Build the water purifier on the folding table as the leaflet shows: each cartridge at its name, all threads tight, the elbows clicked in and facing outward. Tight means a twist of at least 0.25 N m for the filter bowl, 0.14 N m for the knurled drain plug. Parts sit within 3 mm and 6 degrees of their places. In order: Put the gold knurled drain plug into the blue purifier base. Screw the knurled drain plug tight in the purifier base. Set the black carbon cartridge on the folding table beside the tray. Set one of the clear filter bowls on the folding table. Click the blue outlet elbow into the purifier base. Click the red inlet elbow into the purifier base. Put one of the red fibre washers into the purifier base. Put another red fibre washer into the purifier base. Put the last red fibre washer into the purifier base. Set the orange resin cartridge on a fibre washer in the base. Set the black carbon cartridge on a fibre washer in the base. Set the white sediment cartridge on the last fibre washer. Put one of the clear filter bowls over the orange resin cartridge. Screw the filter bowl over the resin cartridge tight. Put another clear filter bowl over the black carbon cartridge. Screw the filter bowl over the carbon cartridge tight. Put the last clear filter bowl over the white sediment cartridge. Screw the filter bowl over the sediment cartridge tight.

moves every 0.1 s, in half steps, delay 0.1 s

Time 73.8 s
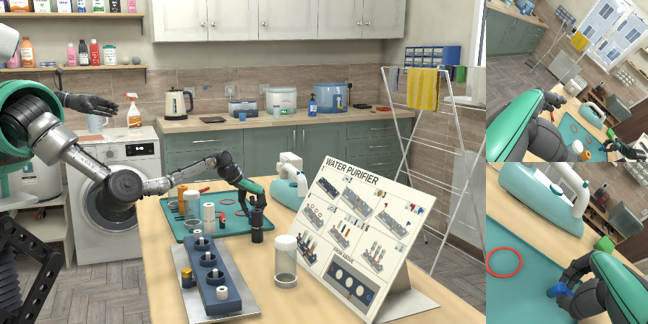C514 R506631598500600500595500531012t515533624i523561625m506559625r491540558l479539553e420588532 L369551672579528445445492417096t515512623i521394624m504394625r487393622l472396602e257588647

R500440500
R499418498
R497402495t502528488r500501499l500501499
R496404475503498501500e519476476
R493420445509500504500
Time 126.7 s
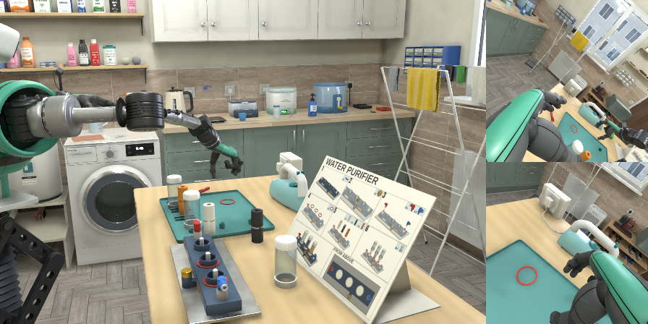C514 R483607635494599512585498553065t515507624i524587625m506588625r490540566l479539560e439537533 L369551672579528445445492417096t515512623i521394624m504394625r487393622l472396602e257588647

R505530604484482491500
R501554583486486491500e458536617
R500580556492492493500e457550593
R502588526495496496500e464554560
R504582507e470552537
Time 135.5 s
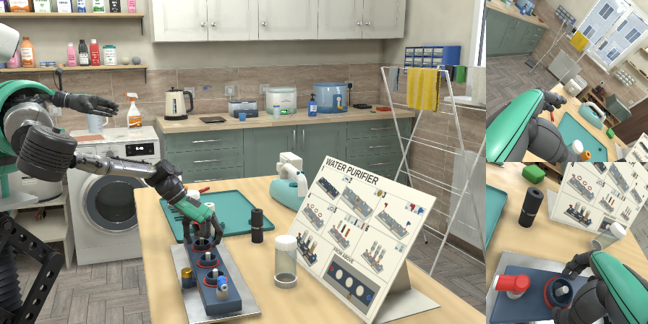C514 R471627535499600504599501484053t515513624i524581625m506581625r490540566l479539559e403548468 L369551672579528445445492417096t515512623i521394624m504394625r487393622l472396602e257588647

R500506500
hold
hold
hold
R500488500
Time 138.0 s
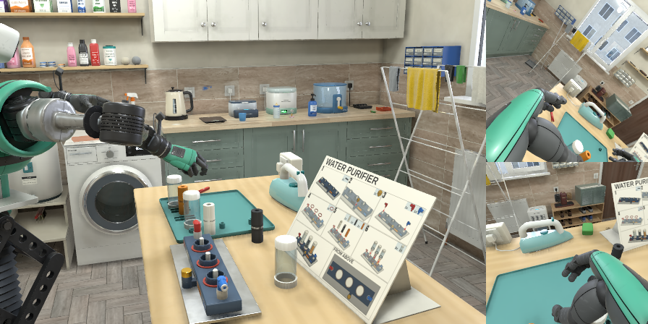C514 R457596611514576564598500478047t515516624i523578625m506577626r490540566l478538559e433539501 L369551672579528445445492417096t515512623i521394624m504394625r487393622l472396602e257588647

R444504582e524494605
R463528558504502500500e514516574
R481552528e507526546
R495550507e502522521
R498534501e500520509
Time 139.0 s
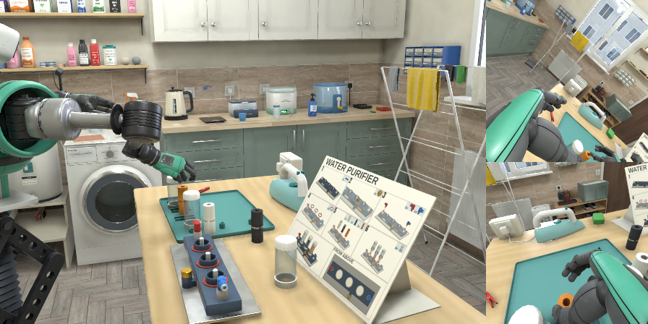C514 R446606626515573566597501477047t515516624i523578625m506577626r490540566l478538559e439542525 L369551672579528445445492417096t515512623i521394624m504394625r487393622l472396602e257588647

R497514499
R495530498
R495540498e498528505
R497544499
R499540498t500503500i500497500m500497499
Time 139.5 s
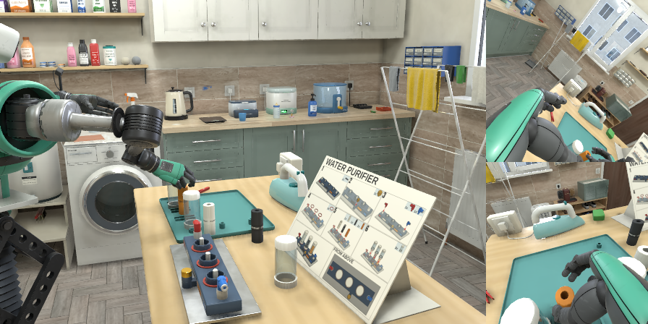C514 R445613626515573566597501477047t515516624i523578625m506577626r490540566l478538559e439545526 L369551672579528445445492417096t515512623i521394624m504394625r487393622l472396602e257588647

R500530500t500505500i500495500m500494499
R500518500m500495500
R500508500t500504500i500496500m500496500e498512496
R500504500t500503500i500496500m500496500e497516495
R501502497499500498500t500503500i500496500m500495500
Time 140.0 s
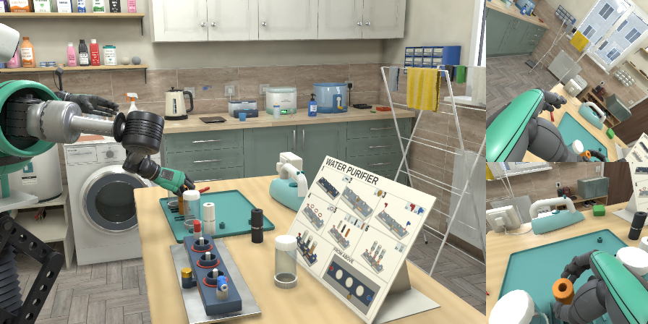C514 R445618626515573566597501477036t515521624i523572625m506571625r490540566l478538559e438549527 L369551672579528445445492417096t515512623i521394624m504394625r487393622l472396602e257588647

Rt499503500i500496500m500496500
Rt499499500i500496500m500501500
Ri500495500
Rt500506499i500499499m500496499r500500499
Rt501514498i500497499m500493499r500500497l501501498
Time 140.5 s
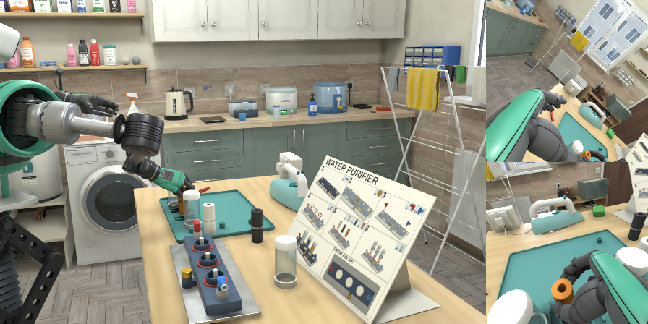C514 R446619626516573566597500477033t515520624i524567626m506570625r490540566l478538559e438550527 L369551672579528445445492417096t515512623i521394624m504394625r487393622l472396602e257588647

Rt501510498i500499499m500495499l501501497
Rt501509498i499497499r500500497
Rt501510498i499495499m500494498r500500497l501500497
Rt501511498r500500497
R500490500r500500497l500500498
R500478500r500500497l500500498
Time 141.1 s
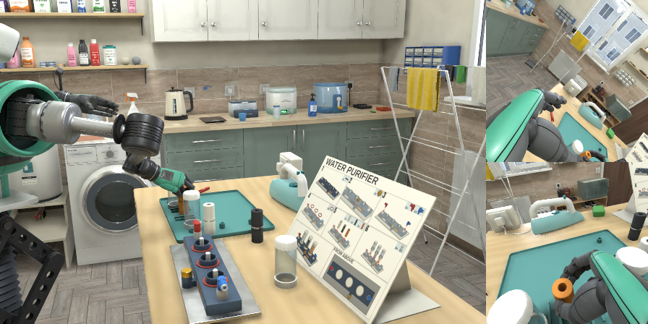C514 R446619626516573566597500477030t515523624i523568625m507568625r490540561l479539555e438550527 L369551672579528445445492417096t515512623i521394624m504394625r487393622l472396602e257588647

R500456500m499494498l500500498
R497438499r500501498l500501498
R497416499t501513498i499494499m499493498
R500402500t501514497i499493498m500492497r499501498l500501499e500468479
R503396496t501516496m500491497r499501499l500501499e499464478
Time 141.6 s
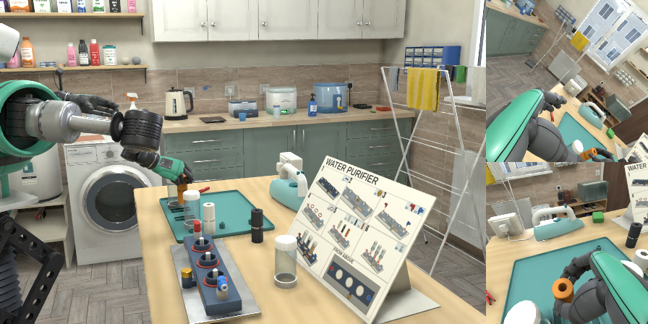C514 R445606626516573566597500477030t515523624i523568625m506568625r491541558l479540552e438547523 L369551672579528445445492417096t515512623i521394624m504394625r487393622l472396602e257588647

R509398491e497466470
R527410474500504500500m500492497r500502499l500501499
R545426458500508500500
R562454442501510502500
R571476433500510500500
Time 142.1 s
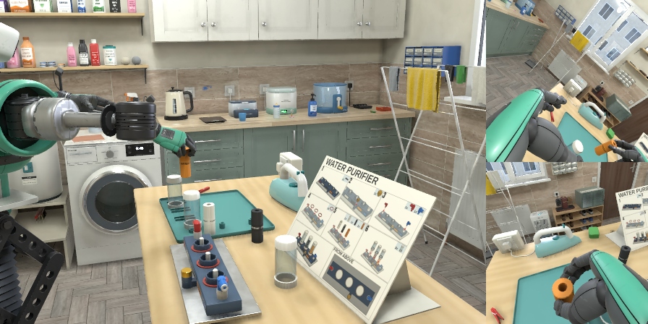C514 R451582621518573566597500474029t515524624i523568625m506568625r490543556l478542551e437539514 L369551672579528445445492417096t515512623i521394624m504394625r487393622l472396602e257588646

R575490428500512500500
R575494428500512500500
R576494430500512500500
R576494430500514500500
R574494427502514499500
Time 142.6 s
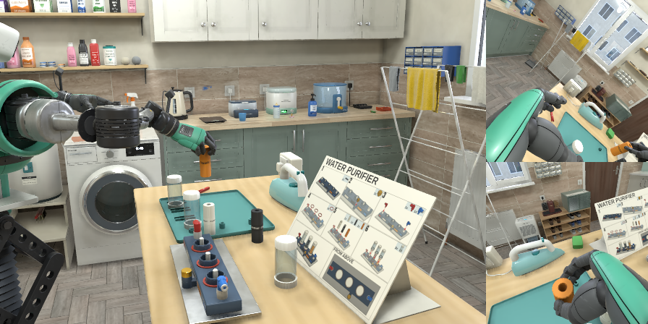C514 R471578603524574564593501464029t515524624i523568625m506568625r490543556l478542551e431540496 L369551672579528445445492417096t515512623i521394624m504394625r487393622l472396602e257588646

R572494423501514497500
R566496420499512498500e470508457
R560496416500514500500e469512458 Le502506504
R552498411500514500500e468510456
R546498408500514500500e464502458
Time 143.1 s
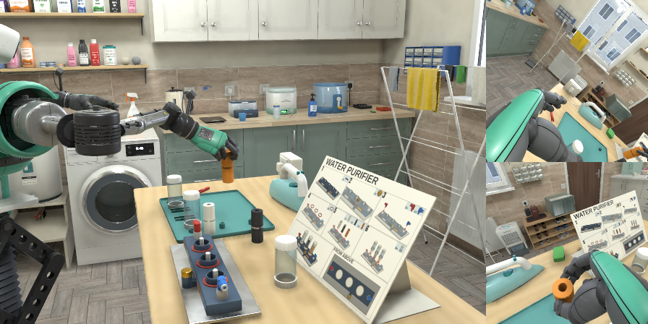C514 R489578583531573560588500453029t515524624i523568625m506568625r490543556l478542551e423541485 L369551672579528445445492417096t515512623i521394624m504394625r487393622l472396602e257588647

R536504402500514500500e459504456
R526504400500514500500e454508456
R516506398500514500500
R507508399500516500500
R497510397500514500500
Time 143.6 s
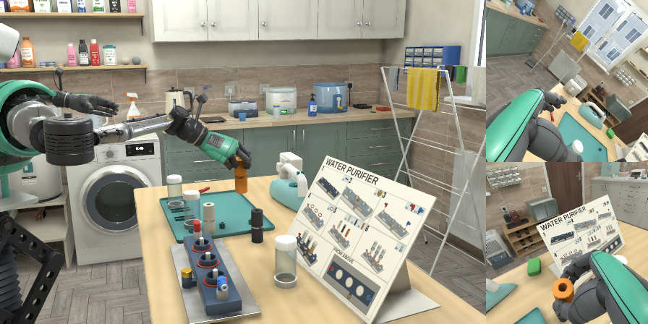C514 R498578557539573556582501443029t515524624i523568625m506568625r490543556l478542551e411542473 L369551672579528445445492417096t515512623i521394624m504394625r487393622l472396602e257588646

R489510397500514500500
R482510398500512500500e427504460
R476510399500512500500e426508467
R472512400500512500500
R469514403500512500500
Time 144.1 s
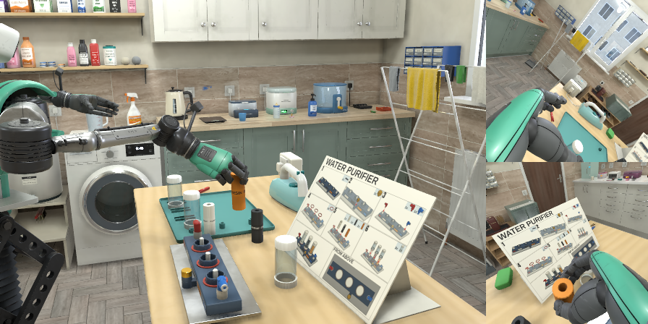C514 R496581530545573551575501433029t515524624i523568625m506568625r490543556l478542551e393543463 L369551672579528445445492417096t515512623i521394624m504394625r487393622l472396602e257588647

R469512403500512500500
R470512405498512501500
R475510423498510501500
R484506448500506500500
R489506463500504500500
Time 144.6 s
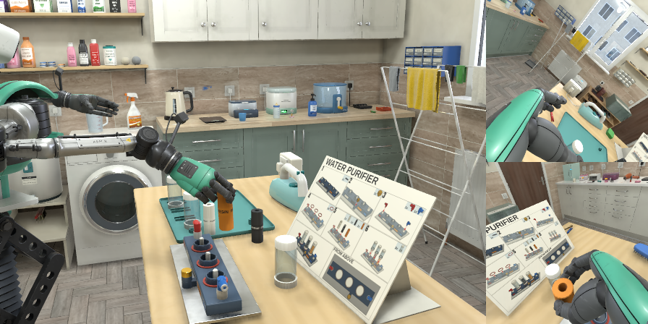C514 R488584506550573546567500426029t515524624i523568625m506568625r490543556l478542551e374542458 L369551672579528445445492417096t515512623i521394624m504394625r487393622l472396602e257588647

R490504464500504500500e484446500
R489502463499506498500e500378509
R487508459499506498500e519336528
R484526452500506500500e531356540
R484544452501506502500e523426526
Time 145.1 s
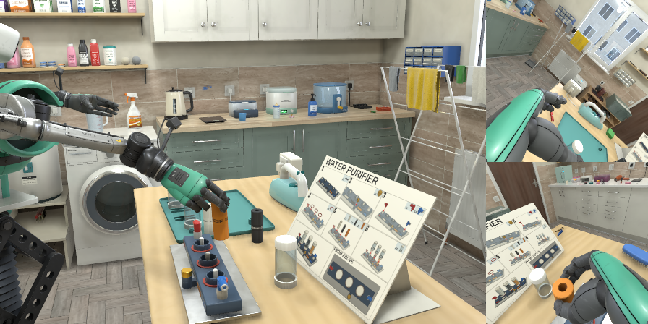C514 R485586495553573543564500423029t515524624i523568625m506568625r490543556l478542551e372521460 L369551672579528445445492417096t515512623i521394624m504394625r487393622l472396602e257588647

R489558467
R497560486
R500546496
R499526498
hold
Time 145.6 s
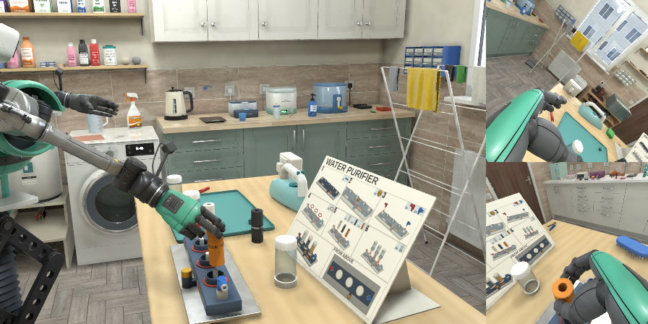C514 R483599488553573543562501422029t515524624i523568625m506568625r490543556l478542551e376519461 L369551672579528445445492417096t515512623i521394624m504394625r487393622l472396602e257588646

hold
hold
R500500500
hold
R499502503497500504500
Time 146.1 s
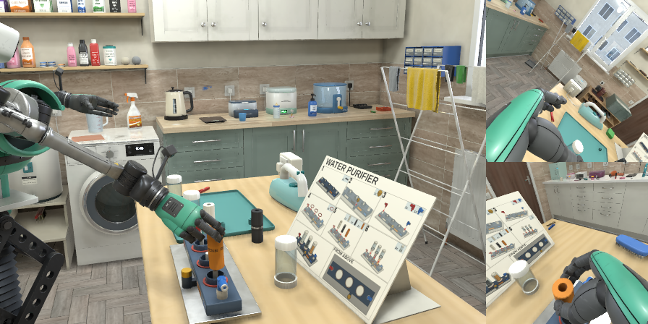C514 R483600488553573542562500421029t515524624i523568625m506568625r490543556l478542551e376520461 L369551672579528445445492417096t515512623i521394624m504394625r487393622l472396602e257588647

R497508504496500505500
R498522505496500505500
R499532503496500505500
R500534500
R500528500
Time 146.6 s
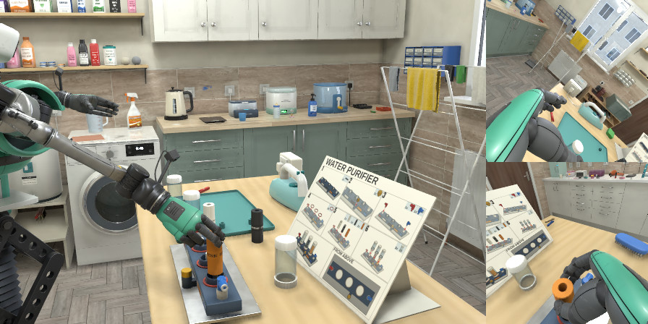C514 R483605489551576540562500421029t515524624i523568625m506568625r490543556l478542551e379520461 L369551672579528445445492417096t515512623i521394624m504394625r487393622l472396602e257588646

R500522500t500516496i500494499m500491497
R498514501
R500506500
hold
hold
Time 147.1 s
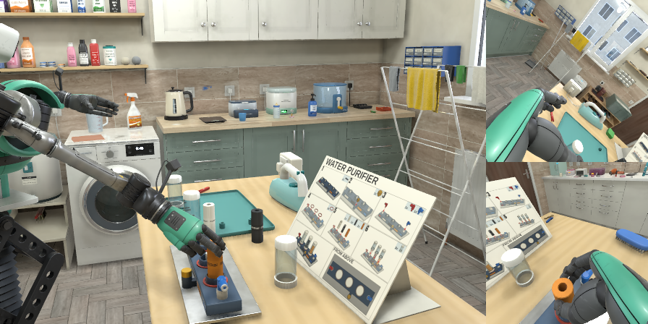C514 R483610489550577540562500422029t515524624i524568625m507568625r490543556l478542551e381524460 L369551672579528445445492417096t515512623i521394624m504394625r487393622l472396602e257588646

Rt500513497m499492497
R500500500t500506499i500498500m500497499
Rt500499500i500501500m500501500
Rt500499500i500501500
Rt500498500i500502500m500501500
Rt500498500i500502500m500502500
Rt500496500i500505500m500505500
Rt500494500i500507500m500508500r500500503l500499501
Rt500496500m500506500r500499504l501498505
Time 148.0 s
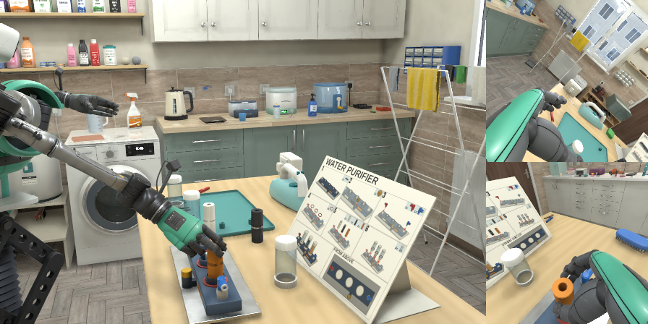C514 R483610489550577540562500422039t515519624i524573625m507573625r490543556l478542551e381524460 L369551672579528445445492417096t515512623i521394624m504394625r487393622l472396602e257588646

Rr500498507l500498504
R499498498i499501500r500499504l501499506
R499490498r500500503
R500478500r500500502l501500504
R500456504l500500502
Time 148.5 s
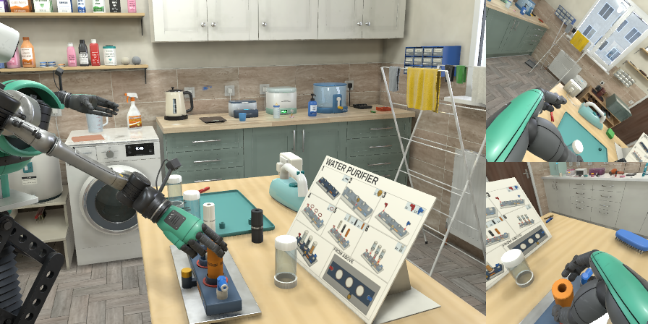C514 R483609489550577540562500421047t515516624i524577625m507578625r490542563l479539558e380524460 L369551672579528445445492417096t515512623i521394624m504394625r487393622l472396602e257588646

R502444512r500499501e496452514
R514452540502498499500r500499501e515464515
R526472575502496499500r500499501
R534488593502494499500r500499501
R535496597502494499500r500500501
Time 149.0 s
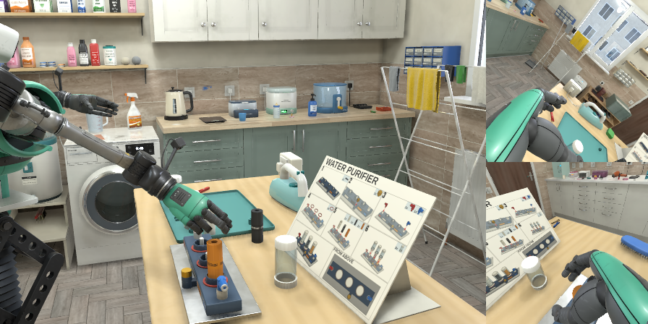C514 R486598499550576541563500422047t515516624i523577625m507578625r490540565l479539559e383516463 L369551672579528445445492417096t515512623i521394624m504394625r487393622l472396602e257588647

R535500597501494497500
R534502598501494497500
R534504598501494497500
R535506597502494499500
R535510597502494499500
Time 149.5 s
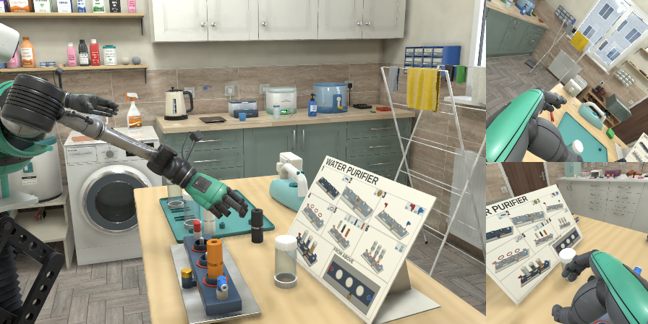C514 R495599525549575545567500426047t515516624i523577625m507578625r490540566l479539560e400523468 L369551672579528445445492417096t515512623i521394624m504394625r487393622l472396602e257588647

R534514598
R533518596501496497500
R533518596501494497500
R534520593502494499500
R533522591502496499500
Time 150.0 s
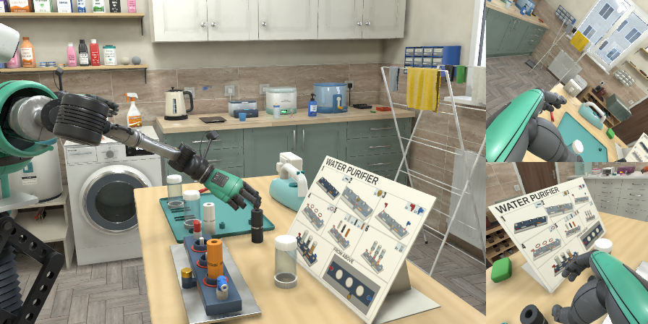C514 R504604550547574548571500429047t515516624i523577625m507578625r490540566l479539560e418533480 L369551672579528445445492417096t515512623i521394624m504394625r487393622l472396602e257588647

R528524578502496499500
R521524561
R512524535501498497500
R503522514
hold
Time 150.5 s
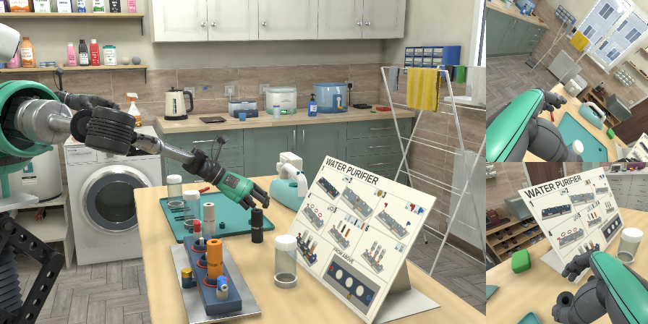C514 R510610566547573549573500431047t515516624i523577625m507578625r490540566l479539560e428542492 L369551672579528445445492417096t515512623i521394624m504394625r487393622l472396602e257588647

R499502498
hold
hold
R498508501
R497518499
R496532500
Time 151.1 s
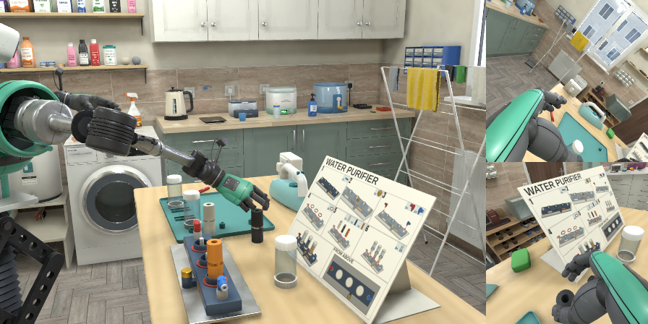C514 R510612566547573550573500431047t515516624i523577625m507578625r490540566l479539560e429542493 L369551672579528445445492417096t515512623i521394624m504394625r487393622l472396602e257588647

R496538500t500503500i500497500m499497500
R496534502t500505500i500495500m499495500
R498522501i500495500m500495500
R500512500t500504500i500495500m500495500
Rt499504500i500495500m500495500
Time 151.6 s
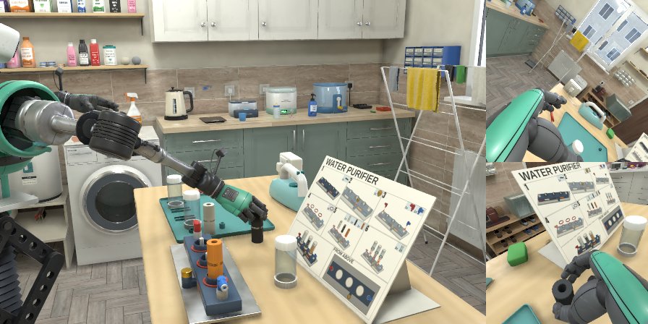C514 R509620566547573550573500431038t516520624i523573625m506573625r490540566l479539560e430545496 L369551672579528445445492417096t515512623i521394624m504394625r487393622l472396602e257588647

Ri500495500m500495500
Rt500504500i500495500m500495500
Rt500503500i500498500m500499500
R500500500t501510498i500496499m500497499r500500498l500500499
R500498500t501516496i499493498m500494497r500500497l500500497
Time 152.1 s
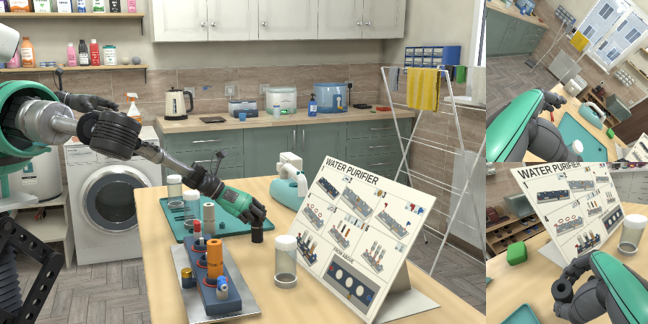C514 R509620566547573550573500431031t515522625i524568626m506568626r490540566l479539560e430545496 L369551672579528445445492417096t515512623i521394624m504394625r487393622l472396602e257588647

R500490500t501518496i499492498m500492497r500500497l501500497
R498478496t501518496i499490498m500491497r500500497
R490464485500498500500i499490497r500500497l501501498
R481454469500494500500r500500497l500500498
R470452443500490500500t502518495r500500497l500500498
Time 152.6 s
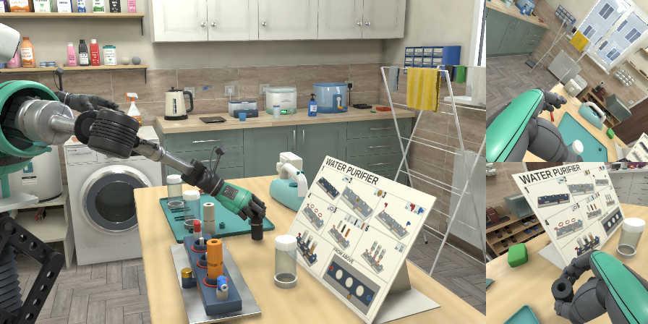C514 R508616565546573550573500432029t515524624i524568626m507568625r490540562l479540556e429543493 L369551672579528445445492417096t515512623i521394624m504394625r487393622l472396602e257588647

R460458424500488500500r500500497l500500498
R452462414500486500500
R452464414500486500500r500501498l500501498e421446429
R451468413500486500500
R451470413500484500500
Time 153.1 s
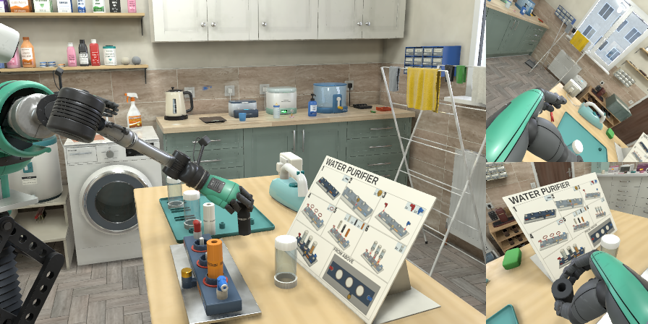C514 R498605547541573554580500440029t515524624i524567625m507568625r490540558l479540553e414529476 L369551672579528445445492417096t515512623i521394624m504394625r487393622l472396602e257588647

R450474411501484502500t503518496r499501499l500501499e406464450
R450478411501484502500e401472455
R450482411500486500500
R451486413500486500500m499492497r500502499
R459492422500486500500
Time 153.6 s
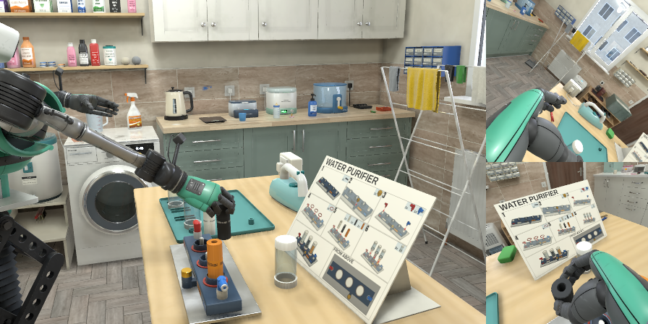C514 R485599524533573559587500451029t515523624i524567625m507567625r490542556l478542551e389520464 L369551672579528445445492417096t515512623i521394624m504394625r487393622l472396602e257588646

R467500438500488500500
R480510463
R492518486
hold
hold
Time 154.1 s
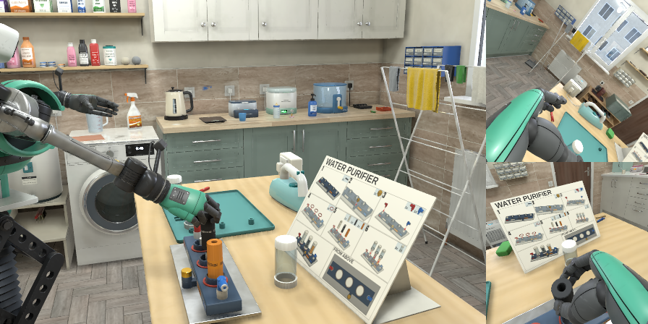C514 R477600511529573562591500458029t516523624i524567625m506567625r490543556l478542551e377520461 L369551672579528445445492417096t515512623i521394624m504394625r487393622l472396602e257588646

hold
hold
R498504501499500503500
R497512499498500505500
R497524499
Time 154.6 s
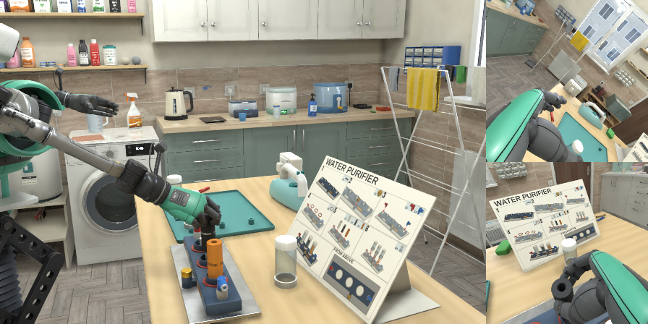C514 R477601511528574562591501458029t516523624i524567625m506567625r490543556l478542551e377520461 L369551672579528445445492417096t515512623i521394624m504394625r487393622l472396602e257588647

R498532501
R500532500
R500526500
R500520500
R498516501
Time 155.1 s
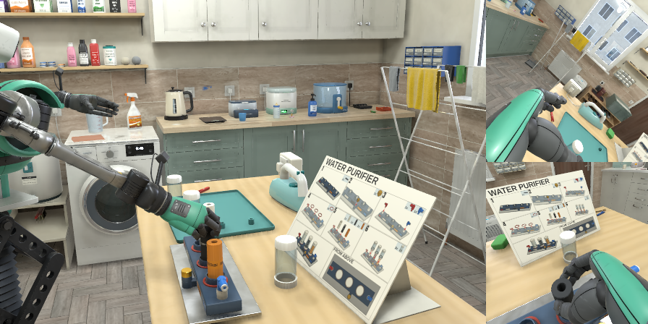C514 R477608511527574561591502458029t516523624i524567625m506567625r490543556l478542551e379525460 L369551672579528445445492417096t515512623i521394624m504394625r487393622l472396602e257588646

R500510500
hold
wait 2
R500500500t501514497i499493499m500495499
Rt500505499i500498499m500498499
R500498500t500499500i500501500m500501500
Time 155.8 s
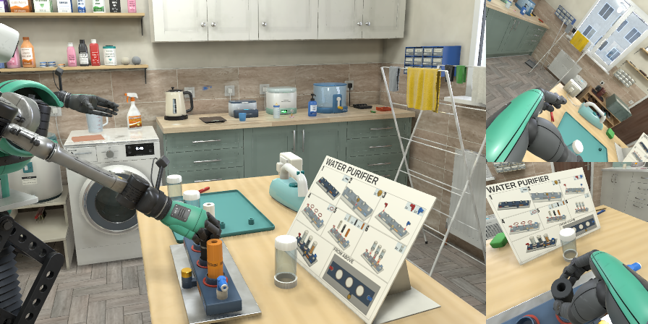C514 R477610511527574561591502458029t516523624i524568625m506567625r490543556l478542551e379527460 L369551672579528445445492417096t515512623i521394624m504394625r487393622l472396602e257588646

Rt500499500i500501500m500501500
Rt500498500i500502500m500502500
R500500500t500498500i500502500m500502500
Rt500495500i500506500m500506500r500499501l500499501
Rt500494500i500507500m500508500r500499502l500500503
Rt499496500i500506500r500498506l500499503
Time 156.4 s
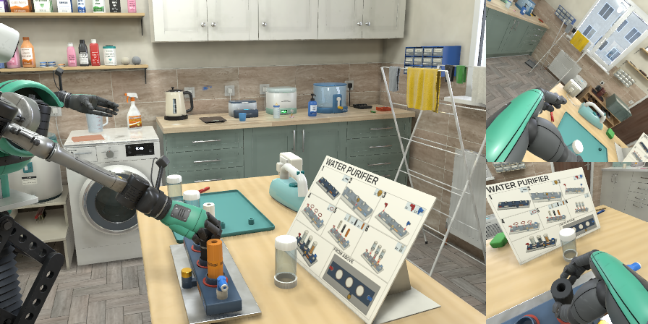C514 R477610511527574561591502458038t516519625i524572625m506571625r490543556l478541551e379527460 L369551672579528445445492417096t515512623i521394624m504394625r487393622l472396602e257588646

Rt499499500r500499504l501497504
R500498500r500499506l501498504
R500490500r500499505l500500503
R500478500r500499503l500501503
R498460501r500500502l500500502
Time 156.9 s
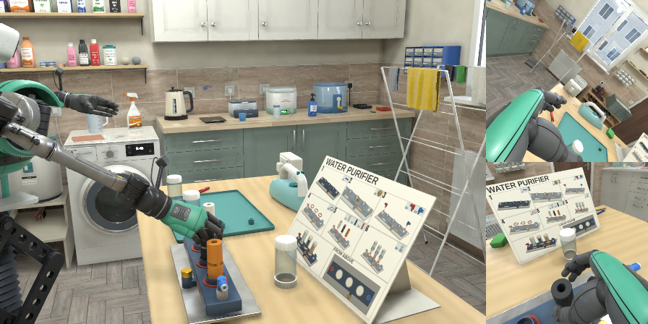C514 R477609511527574561591502458047t515516625i524578625m506578625r490540564l478539557e379526460 L369551672579528445445492417096t515512623i521394624m504394625r487393622l472396602e257588646

R499446507500498500500
R497450538497492499500
R499466571497486499500
R498480594498482501500e545474521
R498490598498480501500e553480524
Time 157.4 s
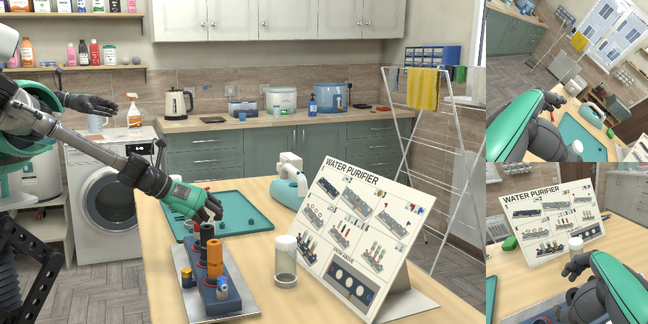C514 R476599518524575561593501462047t515516625i524578625m506578625r490540566l478539559e381516463 L369551672579528445445492417096t515512623i521394624m504394625r487393622l472396602e257588646

R498496598497480499500e555490523
R496498599497480499500e557498522
R496500599496480500500e561504524
R497502601497480499500e562508528
R497508601497480499500e564514532
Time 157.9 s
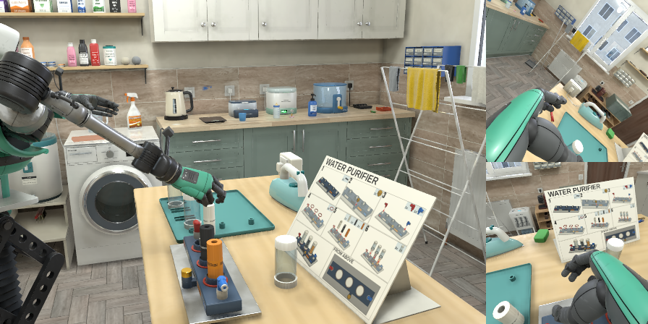C514 R475598544513577563598501479047t515516625i524578625m506578625r490540566l478539559e396513469 L369551672579528445445492417096t515512623i521394624m504394625r487393622l472396602e257588647

R498512598497480499500
R497514597497480499500
R498514594497482499500
R498518581498484501500
R499520562498488501500
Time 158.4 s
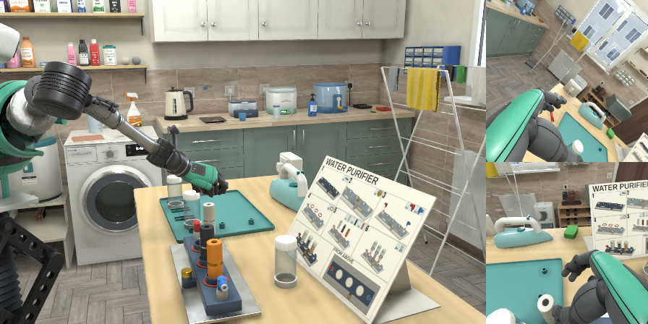C514 R474601570502579562600500497047t515516625i524578625m506578625r490540566l478539559e413519478 L369551672579528445445492417096t515512623i521394624m504394625r487393622l472396602e257588647

R498522535
R498520513499498498500
hold
hold
hold
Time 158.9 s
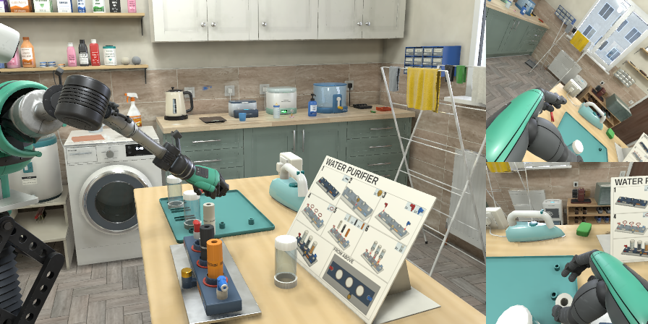C514 R473606579498579561600500503047t515516625i524578625m506578625r490540566l478539559e419525482 L369551672579528445445492417096t515512623i521394624m504394625r487393622l472396602e257588647

R500500500
R500502500
R500506500
R497514499
R495528498
